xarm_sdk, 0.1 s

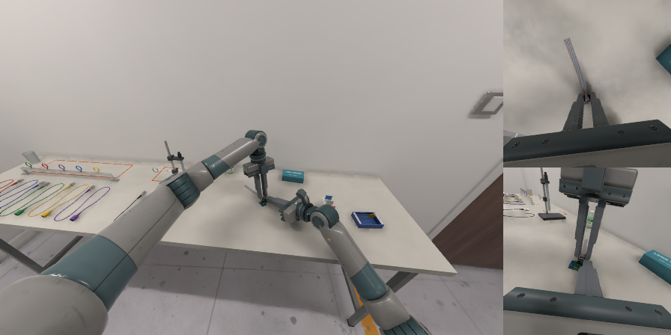R 685 -12 817, 62 68 -39, 74 -67 1, 0. L 699 22 829, -19 -15 -97, 60 -80 1, 17. Camera 141 9 1366, 82 9 -57, 11 -99 0
right.set_servo_cartesian([684.8, -12.1, 816.5, 178.9, -67.1, 48.6])
right.set_gripper_position(0)
left.set_servo_cartesian([698.5, 22.4, 829.5, 179.6, 13.8, 37.1])
left.set_gripper_position(111)

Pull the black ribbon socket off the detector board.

right.set_servo_cartesian([684.3, -12.2, 801.9, 179.7, -64.9, 47.9])
right.set_gripper_position(2)
left.set_servo_cartesian([699.3, 22.4, 828.3, 179.6, 13.9, 37.1])
left.set_gripper_position(0)
